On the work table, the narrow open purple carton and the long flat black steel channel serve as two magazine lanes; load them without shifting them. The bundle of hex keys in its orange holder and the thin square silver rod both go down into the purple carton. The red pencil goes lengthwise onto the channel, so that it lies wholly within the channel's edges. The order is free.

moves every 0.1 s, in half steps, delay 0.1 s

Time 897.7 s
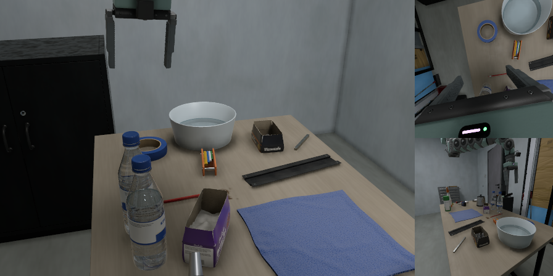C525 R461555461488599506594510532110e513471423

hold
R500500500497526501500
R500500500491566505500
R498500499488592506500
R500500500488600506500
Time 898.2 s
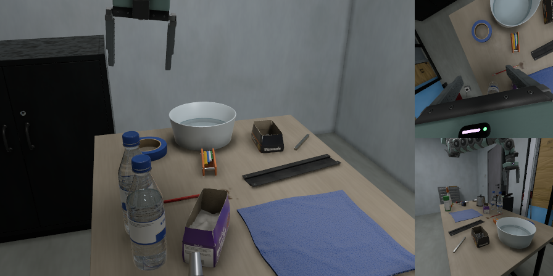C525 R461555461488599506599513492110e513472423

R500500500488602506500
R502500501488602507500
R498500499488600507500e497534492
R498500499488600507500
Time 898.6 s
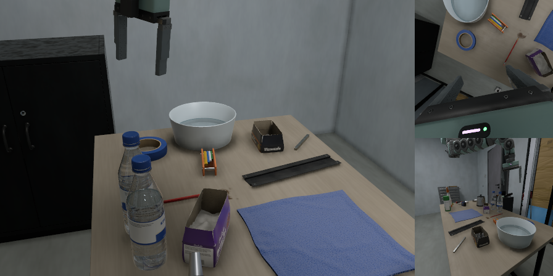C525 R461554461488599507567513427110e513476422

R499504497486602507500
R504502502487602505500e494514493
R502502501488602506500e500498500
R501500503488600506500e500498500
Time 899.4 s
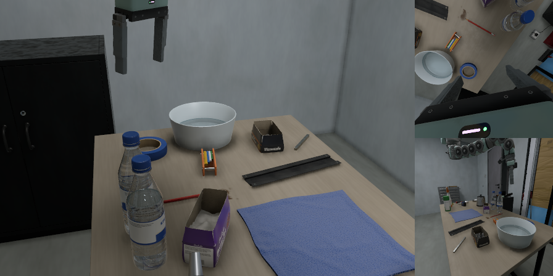C525 R461554461488599506432496427110e512480420

R501500503487602505500e496500500
R500500500488600506500e498500499
R498500499488600507500e504496502
R500500500488602507500e503500499
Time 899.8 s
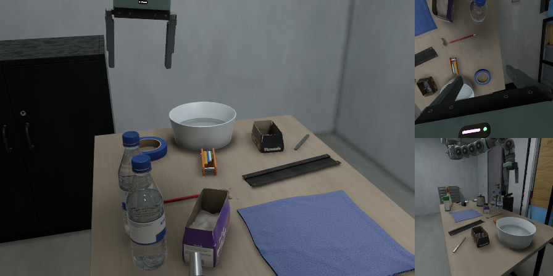C525 R461555461488599506401488493110e511480420

R500500500488602507500e504498502
R499500497488600507500e501504498
R502500501491574505500e501500503
R500500500495536502500
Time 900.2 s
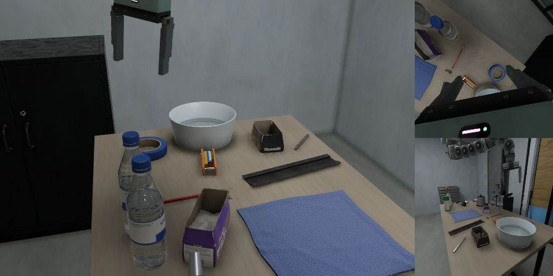C525 R461555461488599506419486557110e512480420

hold
hold
hold
R500506500
R500518500e500516500
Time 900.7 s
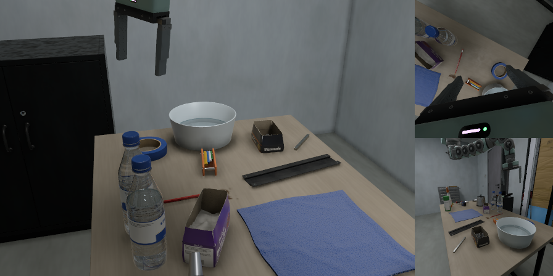C525 R461554461488599506422487561110e512480420

R500534500e500532500
R500548500e501544498
R500552500e501548498
R501546498e501546498
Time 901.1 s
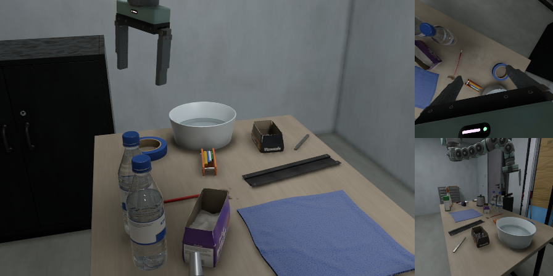C525 R461563461488599506422487561110e512489420

R501544498e501544498
R500540500e500542500
R500538500e500540500
R500528500e500534500
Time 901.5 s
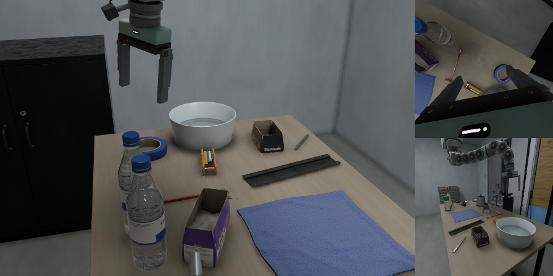C525 R461571461488599506421487561110e512495420

hold
hold
hold
hold
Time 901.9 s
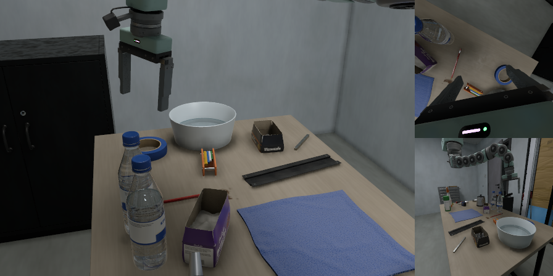C525 R461574461488599506421487561110e512500420

hold
R500500500500500500460
R501500498496500505460
R503498495489502508460
R507500490481504513500e529508523
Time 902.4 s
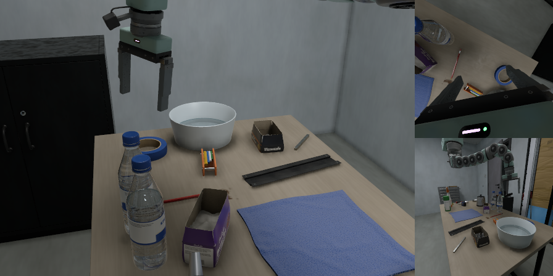C525 R461574460487599505422487561110e512500421

R508502484474504518460e543508536
R516506485471506519460e551510537
R516506481472508522460e557516534
R518510480472510522460e561522529
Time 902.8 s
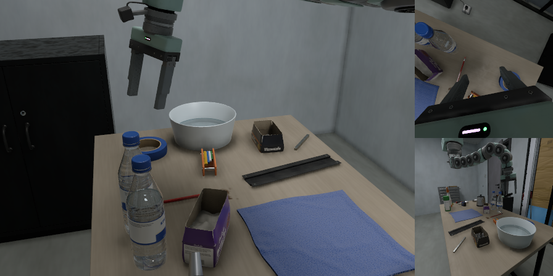C525 R463574458475596490425488565075e520502427

R523516480472512522467e566526525
R523522480474514521500e567530517
R526526477476516522500e573538506
R530534474476518522500e571558494
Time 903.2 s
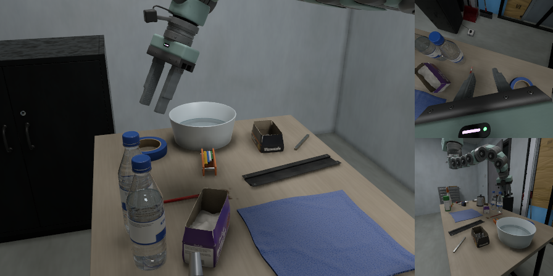C525 R468578454457587474434490575035e537509432

R534540476477520520500
R536548475479522521500
R539556474480524519500
R542566473482526518500
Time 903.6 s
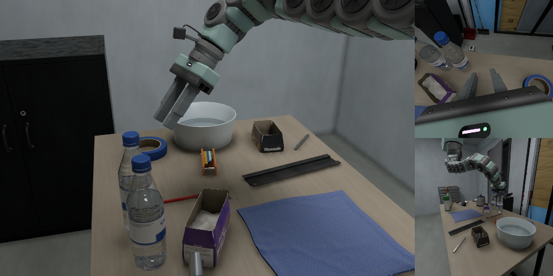C525 R474586449443576469446494584034e547521428

R541574475485526517500
R541582475489524515500
R536590480491522509500
R518588484495516506500
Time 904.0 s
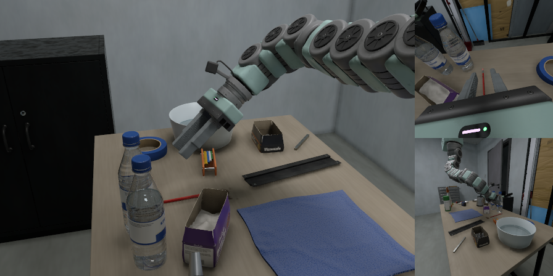C525 R484603443428564473464499593034e557544413

R500582487
R489566495500504500500
R487550498501502498500
R489528499
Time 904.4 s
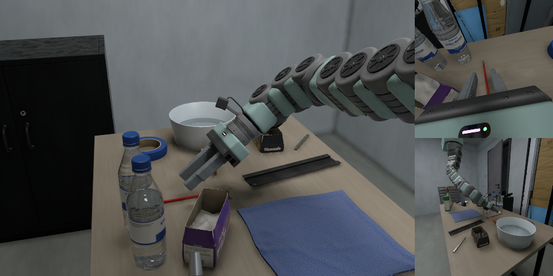C525 R484618441425562476469500595034e559551412

R494510499
R499502502
hold
hold
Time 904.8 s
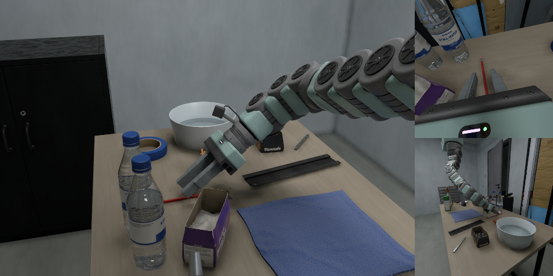C525 R483621441425562476470500595034e559552413

R496510498
R494518495500502500500
R494520495
R495516497
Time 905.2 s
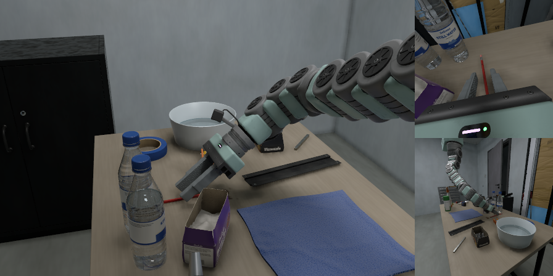C525 R482624440425562477470500595034e558553412

R497510501
hold
hold
R500500500500500500466
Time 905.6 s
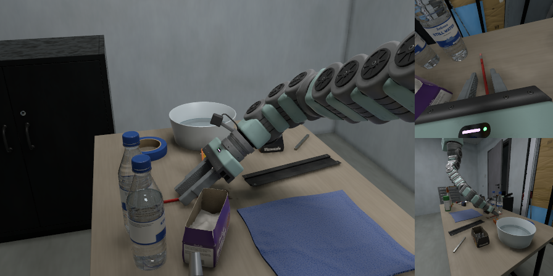C525 R481626440425562477470500596034e558554412

hold
hold
hold
hold
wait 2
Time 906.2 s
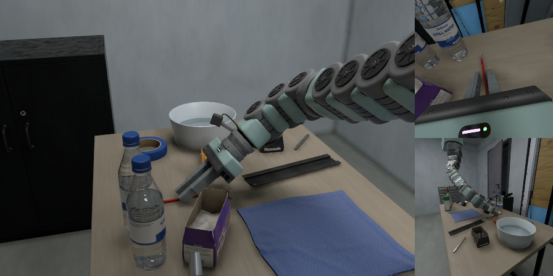C525 R481626440425562477470500595009e558554412

hold
hold
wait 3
R500484500
R500468500
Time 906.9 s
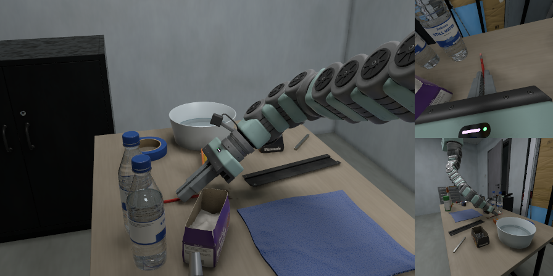C525 R481626440425562477470500595006e558554412

R499462502
R498468499e504480497
R499482497e504486500
hold
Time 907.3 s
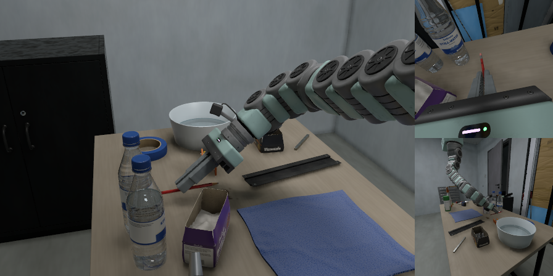C525 R481618440425562477471500596006e558550411

hold
R502500501
hold
R500498500
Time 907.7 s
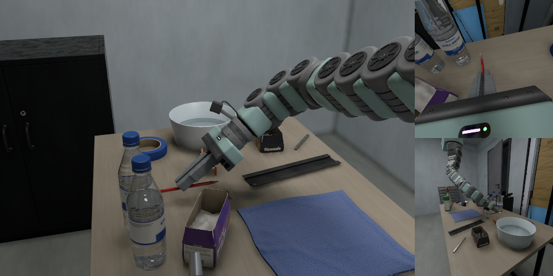C525 R481618440425562477470500595006e558550411

R500492500e500490500
R500482500e500480500
R499470502e500470500
R500462500e500462500
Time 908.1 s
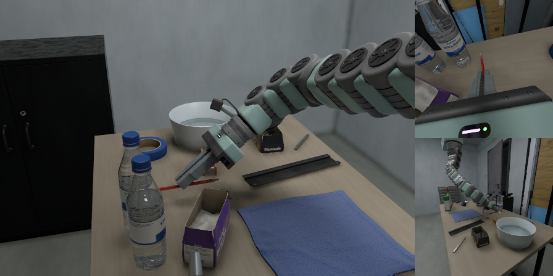C525 R481615440425562477470500596006e558547411

R500454500e500454500
R502446501e501448498
R500442500e501446498
R501446498e501448498
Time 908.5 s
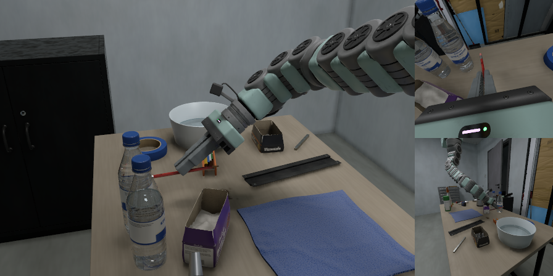C525 R481605440425562477471500596006e558536411

R498452499e500452500
R500454500e500454500
R500456500e498456499
R500452500e500452500
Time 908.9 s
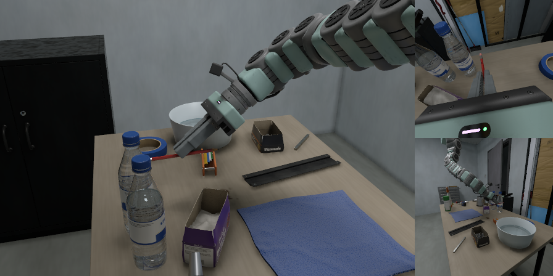C525 R481596440425562477470500596006e558528411

R500452500e500452500
R500452500e500452500
R500454500e500454500
R500454500e500454500
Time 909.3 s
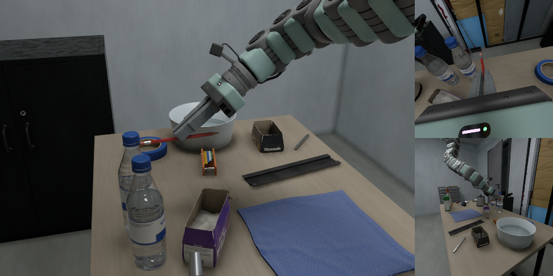C525 R481585440425562477470500596006e558516411

R500456500e500454500
R500454500e500452500
R500452500e500452500
R500452500e498452499
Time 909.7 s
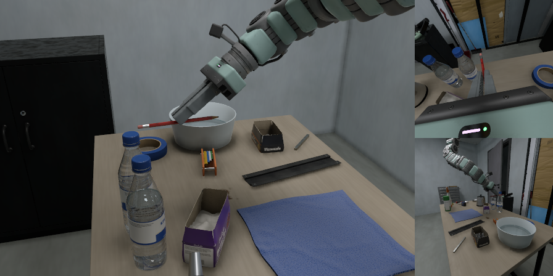C525 R481576440425562477470500596006e558509411

R500456500e498454499
R500454500e500454500
R500454500e500454500
R500456500e500454500
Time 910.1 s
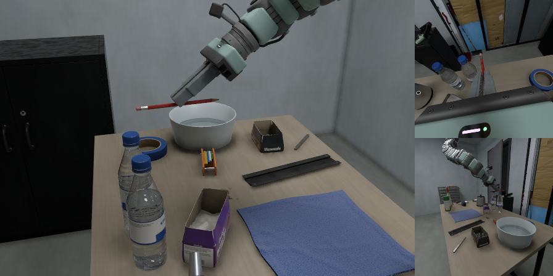C525 R481565440425562477470500596006e558496411

R500464500e499460502
R500472500e499468502
R500484500
hold
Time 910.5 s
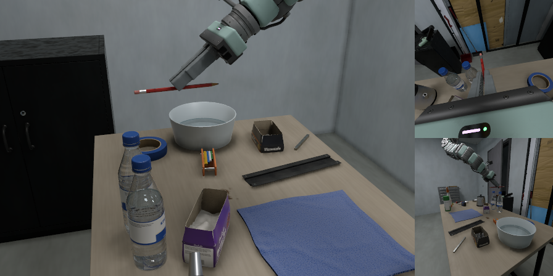C525 R481558440425562477470500595006e558490411

hold
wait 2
R500498500
hold
B503500500
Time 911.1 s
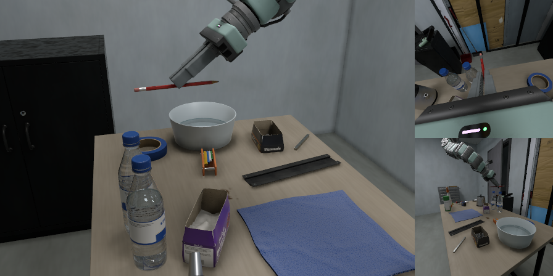C525 R481558440425562477470500596006e558490411

B511502500
B523504500
B534505500
B544507501
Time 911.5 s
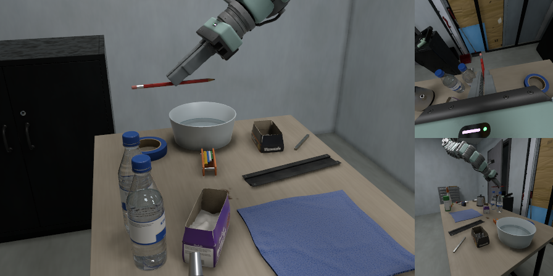C525 R478558446425562477470500596006e556490415

B552508501
B559509500
B562509500
B563510501
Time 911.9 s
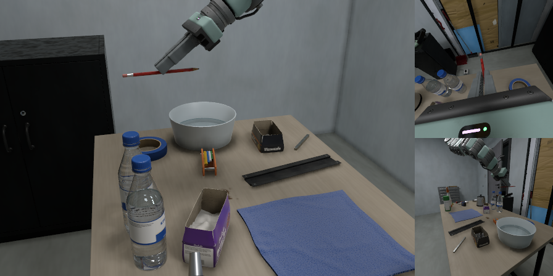C525 R468557471425562477470500595006e544490443

B562510501
B558509500
B552508500
B545507501
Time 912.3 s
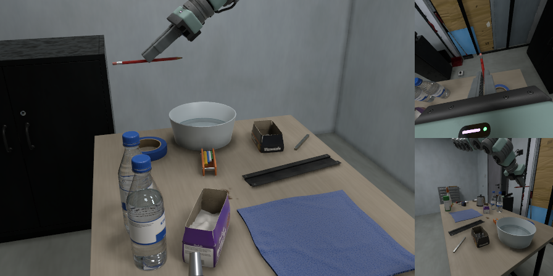C525 R457557496425562477470500595006e534490467

B536505501
B525504500
B513502500
hold
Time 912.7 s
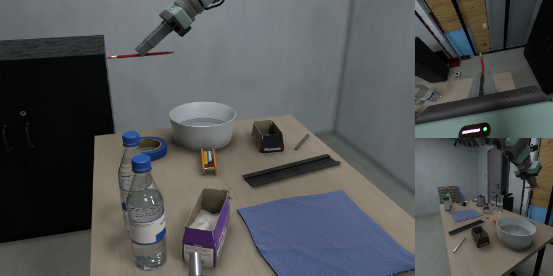C525 R452557507425562476470500595006e529490478

hold
hold
hold
hold
Re494504495
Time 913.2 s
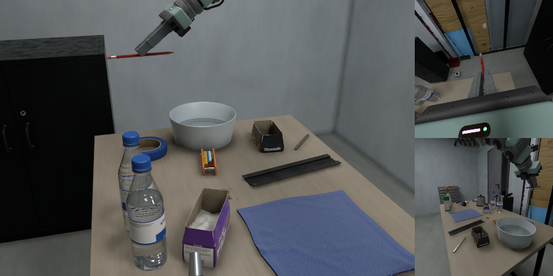C525 R452557506425562476470500595006e529490477

Re483512485
Re475520484
Re474522485
Re479518488
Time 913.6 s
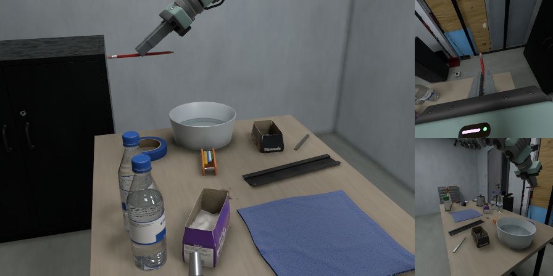C525 R453557506425562477470500595006e526492475

Re484516492
hold
Re491510496
hold
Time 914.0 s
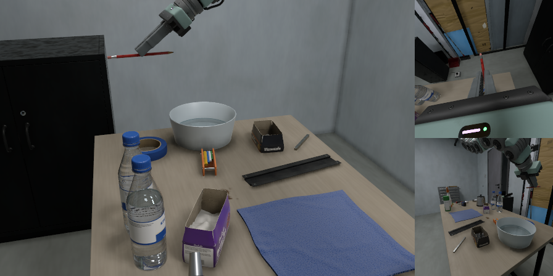C525 R452557506425562477470500595006e523495473

hold
hold
hold
R502500501500502500500
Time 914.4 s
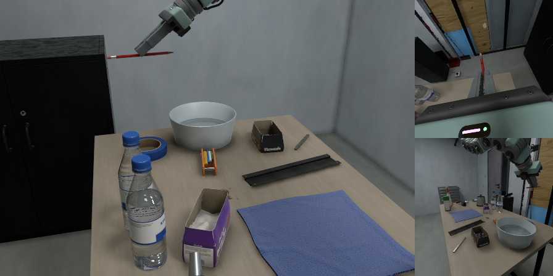C525 R452557506425562476470500595006e522496473

R507498499500508500500
R512496497500516500500
R520500492500526500500
R527500491500534500500
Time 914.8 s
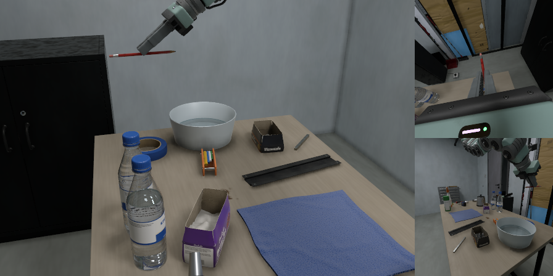C525 R454557506424562481476500597006e520498468

R532504489499538502500
R532506489497538501500
R534510489498538499500
R534510489500538500500
